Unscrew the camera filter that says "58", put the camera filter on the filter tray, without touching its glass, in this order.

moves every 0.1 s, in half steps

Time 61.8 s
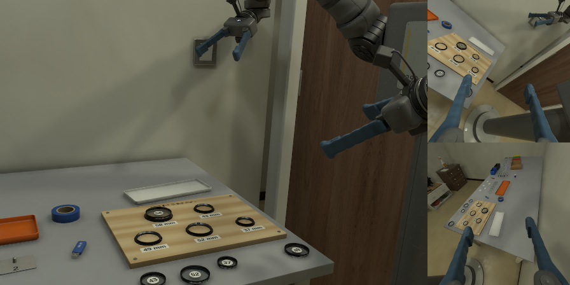C514 R502514577449557435421499561124e541438546 L564539446461549578569459560124e658552379

hold
Re508488508
Re523470519
Re538452532
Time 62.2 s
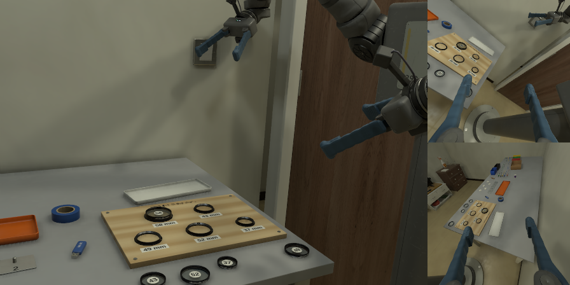C514 R502514577449556435421499561124e542436547 L564539446461549578569459560124e658552379

Re548444541
Re555442549
Re559442555
Re563444558
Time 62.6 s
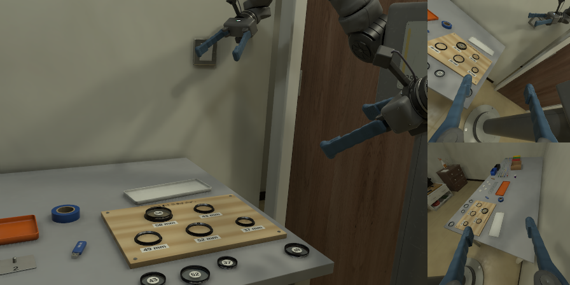C514 R502514577449556435421499561124e550427554 L564539446461549578569459560124e658552379

R500504496502500500460e557454551
R493522478506500498460e525480511
R485544455512502495460e494506460
R476572425522502493461e470530400
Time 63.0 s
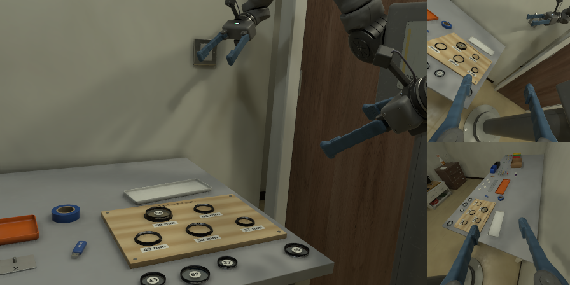C514 R501518573450559437421498561085e556422558 L564539446461549578569459560124e658552379

R471594406532502492500
R466606394538500492500
R466612388540500492500
R465612384536498492500
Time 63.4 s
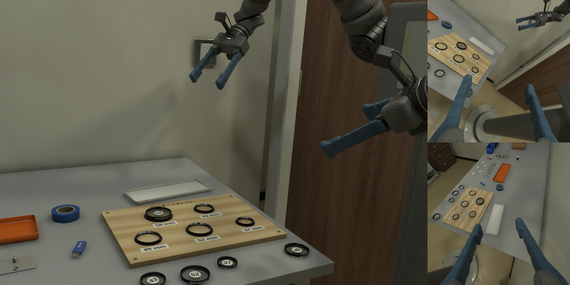C514 R495534556453572450420489560080e551431534 L564539446461549578569459560124e658552379

R465612382528498494500
R465610380520496497500
R463606378516496495500e506574397
R463602378518494491500
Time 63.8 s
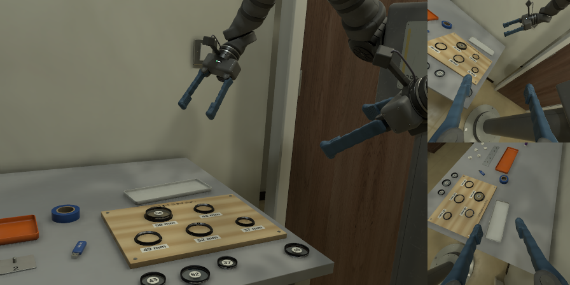C514 R489552537456579458419485556080e551444512 L564539446461549578569459560124e658552379

R463600374521494485500
R465600374529492478500e527568414
R465598372534492472500e521548443
R465594372538492466500e506542466
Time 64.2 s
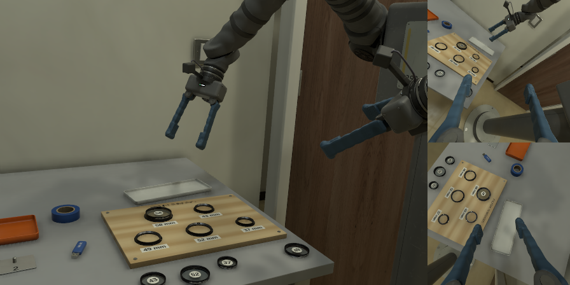C514 R484569516470590469414488550080e554455499 L564539446461549578569459560124e658552379

R461588372540492464500e496562466
R459584370540492464500e486592463
R457578372540492466500e482624461
R463570382534494472500
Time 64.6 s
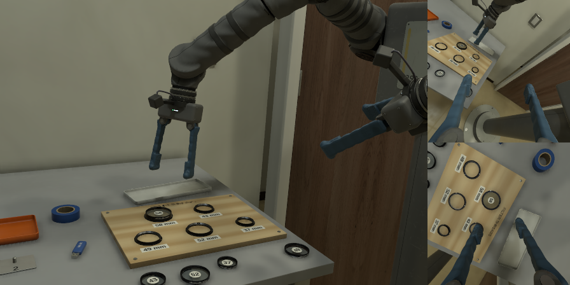C514 R477582495491599489410497544080e552468493 L564539446461549578569459560124e658552379

R468560396529494478500
R477546417519496487500
R482534439510498491500
R488518463
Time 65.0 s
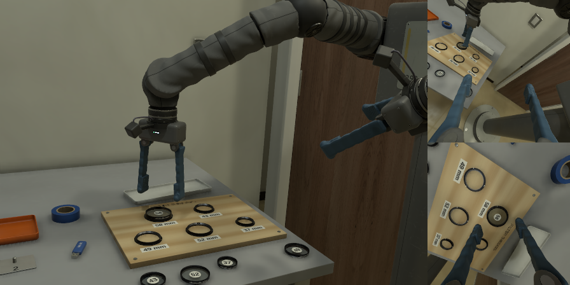C514 R474590482500600500409500542080e548485492 L564539446461549578569459560124e658552379

hold
R496502494
hold
hold
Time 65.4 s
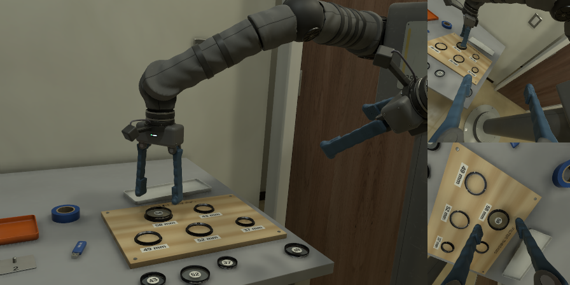C514 R473590481500600500409500542080e547488493 L564539446461549578569459560124e658552379

R500504500500500500492
R500520498
R500540498
R500550498
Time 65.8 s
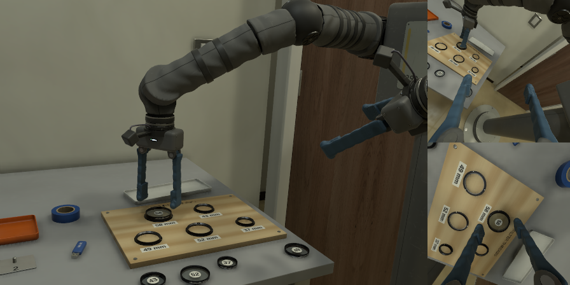C514 R473594480500600500409500542072e546490493 L564539446461549578569459560124e658552379

R500548500
R500536498
R500524500
hold
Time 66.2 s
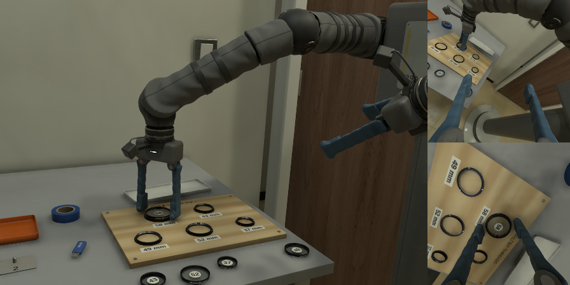C514 R473599480500600500409500542072e545495494 L564539446461549578569459560124e658552379

hold
hold
R500500500500498500484
hold
hold
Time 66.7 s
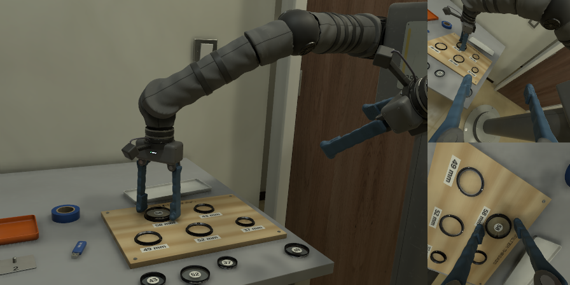C514 R473600480500600500409500541068e545495494 L564539446461549578569459560124e658552379

hold
R500500500
hold
R500500500500502502496
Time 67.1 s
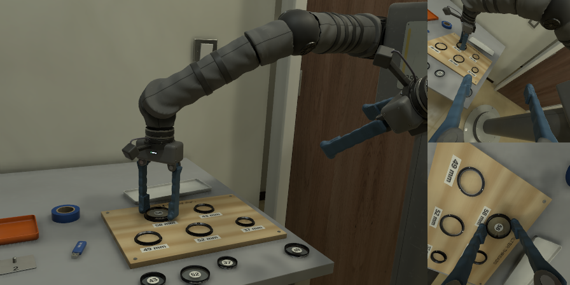C514 R473600480500600500409501541059e545495494 L564539446461549578569459560124e658552379

hold
hold
hold
R500500500500454500500e496496504
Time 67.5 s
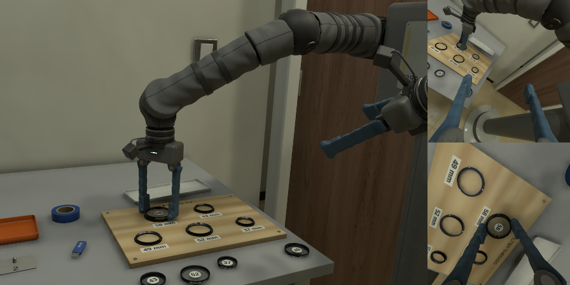C514 R473600480500600500409500541059e546495494 L564539446461549578569459560124e658552379

R500500500500408500500e494494506
R500500500500370500500e498498502
R500500500500356500500
R500500500500352500500
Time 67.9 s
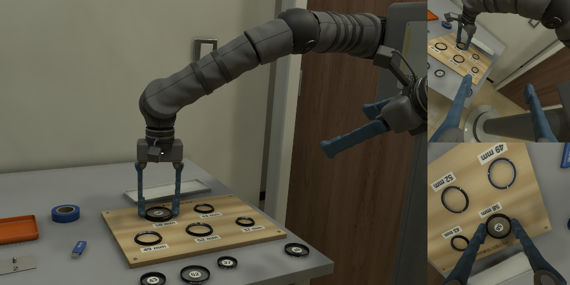C514 R473600480500600500403500474059e545494494 L564539446461549578569459560124e658552379

R498500500500352500500
R498500500500352500500e496496504
R498500500500352500500e500498500
R498500500500350500500e502502498
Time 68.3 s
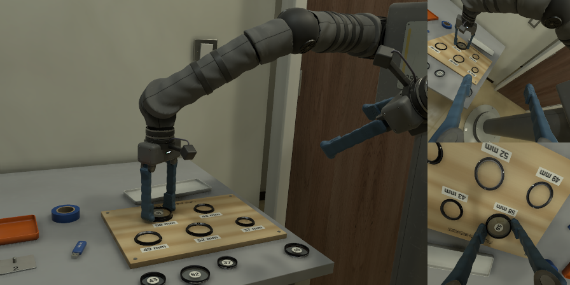C514 R473600480500600500453500412059e545494494 L564539446461549578569459560124e658552379

R498500500500350500500e502502498
R498500500500350500500e500498500
R498500500500352500500e496494504
R498500500500352500500e496496504
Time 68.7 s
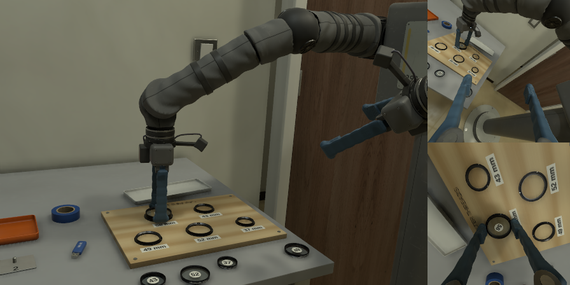C514 R473600480500600500534500406059e545494494 L564539446461549578569459560124e658552379

R498500500500352500500e502502498
R498500500500352500500
R498500500500350500500
R498500500500350500500
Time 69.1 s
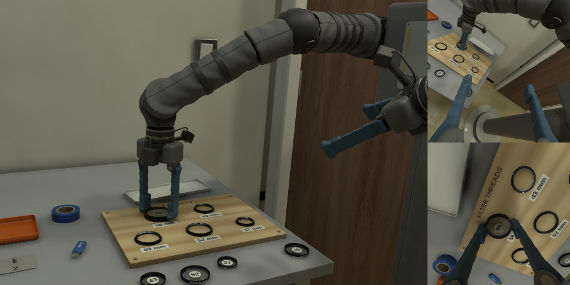C514 R473600480500600500592500461059e545494494 L564539446461549578569459560124e658552379

R498500500500350500500
R500500500500352500500
R500500500500352500500
R500500500500352500500
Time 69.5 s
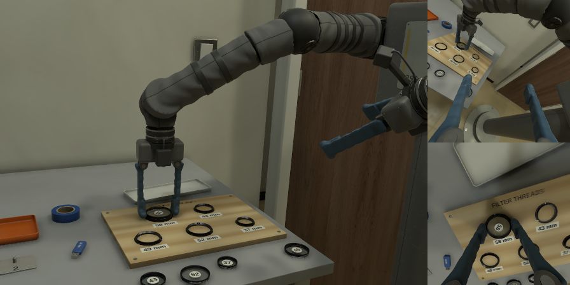C514 R473600480500600500591500542059e545494494 L564539446461549578569459560124e658552379

R500498500500350500500
R500498500500350500500e494492506
R500498500500358500500e492490508
R500498500500398500500
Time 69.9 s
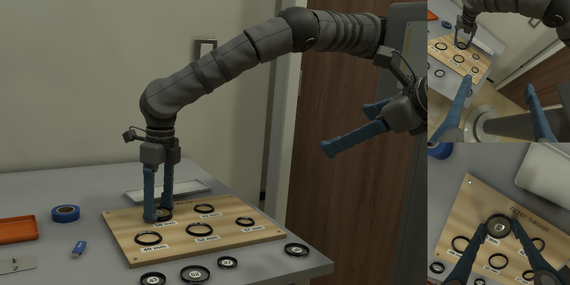C514 R473600480500600500532500595059e545494494 L564539446461549578569459560124e658552379

R500498500500442500500
hold
hold
hold
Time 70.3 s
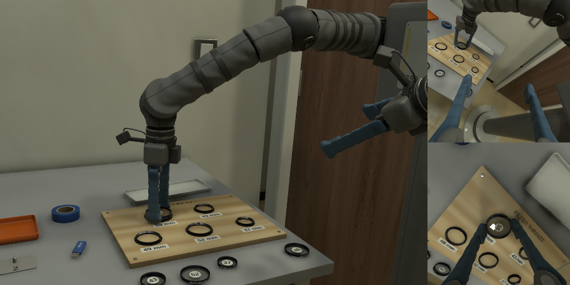C514 R473600480500600500516500599059e545493495 L564539446461549578569459560124e658552379

hold
R500498500500500500510
R500498500500500500509
hold
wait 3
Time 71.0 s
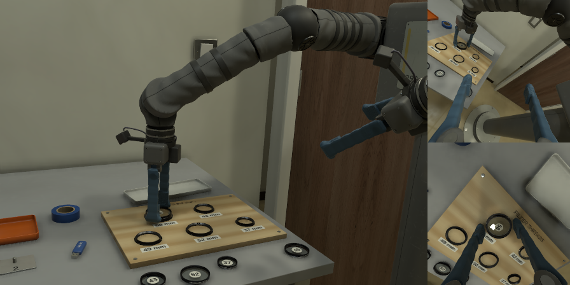C514 R473599480500600500516500599068e545493495 L564539446461549578569459560124e658552379

R500500500500526500500
R500500500500570500500
R500502500500610500500
R500502500500634500500e502508498
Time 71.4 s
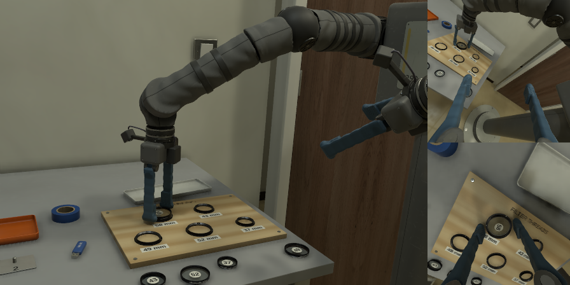C514 R473599480500600500544500590068e545494494 L564539446461549578569459560124e658552379

R500502500500644500500e502508498
R500500498500648500500e502506498
R500500498500650500500e504508498
R500500500500648500500e504508498
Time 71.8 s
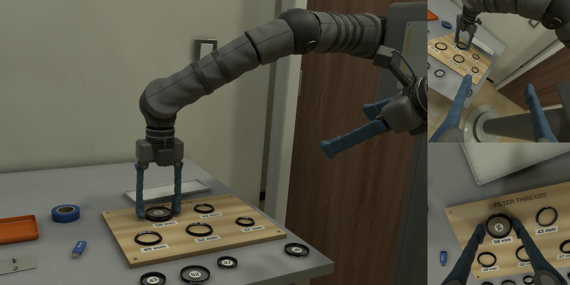C514 R473600480500600500595500530068e546495494 L564539446461549578569459560124e658552379

R500500500500648500500e502506498
R500502500500648500500e502506498
R500500500500650500500e502506498
R500500500500650500500e502506498
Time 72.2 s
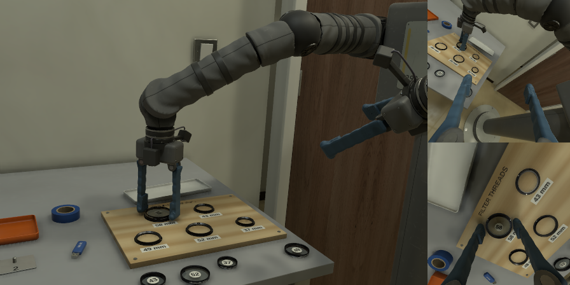C514 R473600480500600500587500450068e546496493 L564539446461549578569459560124e658552379

R500500500500650500500e504506498
R500500500500648500500e502506498
R500500500500648500500e502504498
R500500500500648500500e502504498
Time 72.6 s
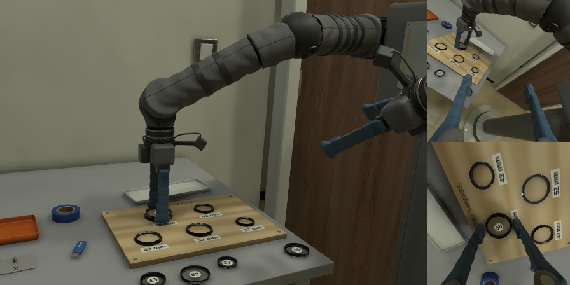C514 R473600480500600500522500402068e547497493 L564539446461549578569459560124e658552379

R500500500500650500500e502504498
R500500500500650500500e504504498
R500500500500650500500e504502498
R500500500500648500500e504502498
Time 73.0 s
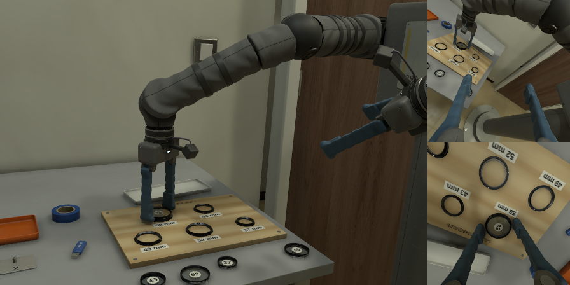C514 R473600480500600500443500418068e547497492 L564539446461549578569459560124e658552379

R500502500500624500500e502502498
R500500500500580500500
hold
R500500500
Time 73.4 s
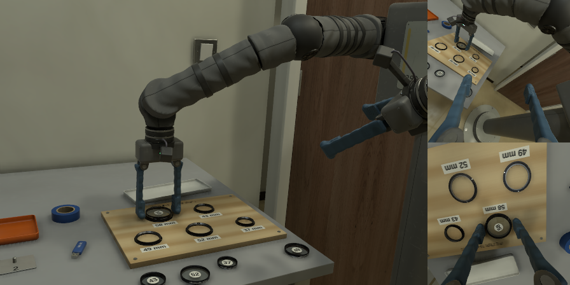C514 R473600480500600500409500460068e547498492 L564539446461549578569459560124e658552379

R500500500500502502488
hold
R500500500500500500500
hold
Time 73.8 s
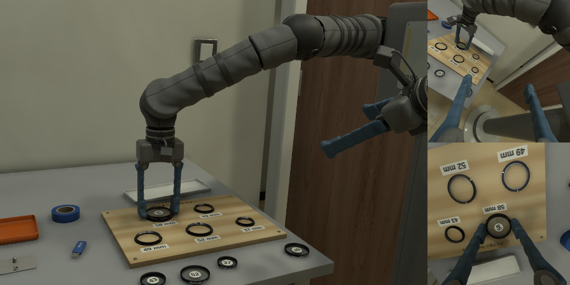C514 R473600480500600500408500461059e547497492 L564539446461549578569459560124e658552379

hold
hold
R500500500500476500496
R500500500500432500500
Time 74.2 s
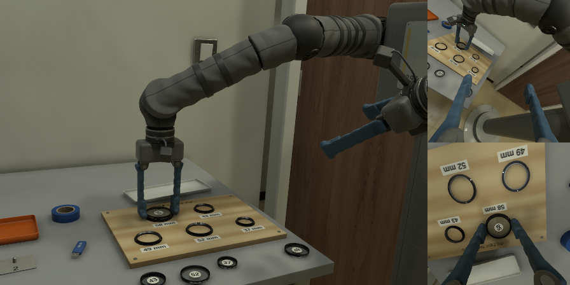C514 R473600480500600500409500459059e547497492 L564539446461549578569459560124e658552379

R500500500500390500500
R500500500500364500500e496496504
R500500500500354500500e494494504
R500500500500352500500e494492506
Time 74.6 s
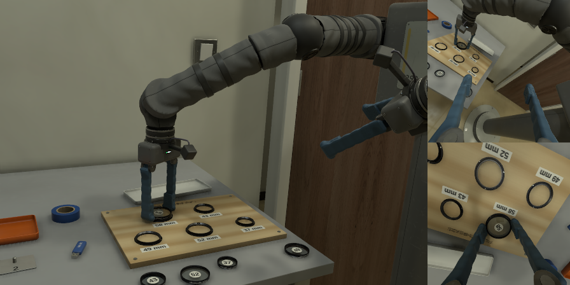C514 R473600480500600500454500411059e547497492 L564539446461549578569459560124e658552379

R500500500500352500500e496496504
R500500500500352500500e496496504
R500500500500352500500e496498504
R500500500500350500500e496496504
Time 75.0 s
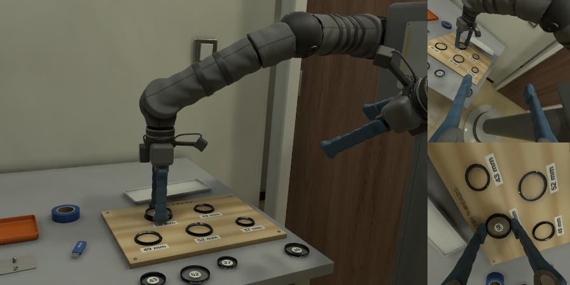C514 R473600480500600500534500406059e547496493 L564539446461549578569459560124e658552379

R500500500500350500500e496496504
R500500500500350500500e496496504
R500500500500352500500e496496504
R500500500500352500500e496496504
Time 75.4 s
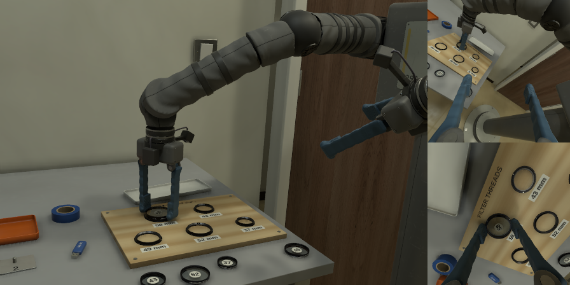C514 R473600480500600500592500462059e546495493 L564539446461549578569459560124e658552379

R500500500500352500500e496496504
R500500500500350500500e496496504
R500500500500350500500e496494504
R500498500500350500500e496494504
